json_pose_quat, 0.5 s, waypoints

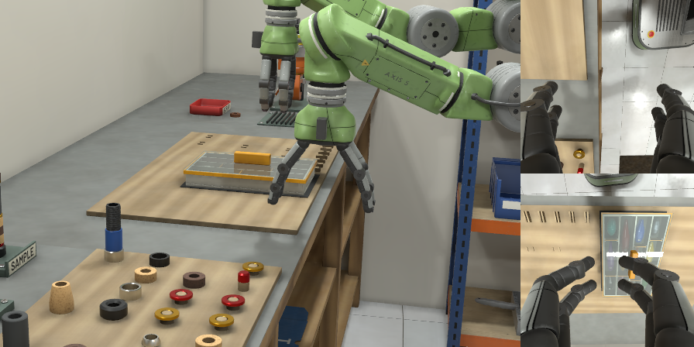R 554 -89 953, 2 1 -100, 7 100 1, 31, tips 19 -24 146, 18 23 146, -18 23 147, -18 -24 146. L 452 256 871, 0 0 -100, -99 10 0, 126, tips 18 74 147, 18 -74 147, -18 -74 146, -18 74 147. Base. Camera 428 1561 1262, 9 -96 -26, -99 -10 3
{"right": {"position": [0.554, -0.089, 0.953], "rotation": [0.009, 0.035, 0.999, 0.006], "gripper": 0.031, "thumb": [0.019, -0.024, 0.146], "index": [0.018, 0.023, 0.146], "middle": [-0.018, 0.023, 0.147], "ring": [-0.018, -0.024, 0.146]}, "left": {"position": [0.452, 0.256, 0.871], "rotation": [0.002, 0.670, -0.743, 0.001], "gripper": 0.126, "thumb": [0.018, 0.074, 0.147], "index": [0.018, -0.074, 0.147], "middle": [-0.018, -0.074, 0.146], "ring": [-0.018, 0.074, 0.147]}, "base": [0.000, 0.000, 0.000]}

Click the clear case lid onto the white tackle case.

{"right": {"position": [0.531, -0.125, 0.970], "rotation": [0.004, 0.035, 0.999, 0.003], "gripper": 0.032, "index": [0.018, 0.024, 0.146], "middle": [-0.018, 0.024, 0.147]}, "left": {"position": [0.452, 0.255, 0.871], "rotation": [0.001, 0.670, -0.743, 0.000], "thumb": [0.018, 0.074, 0.146], "middle": [-0.018, -0.074, 0.147]}}
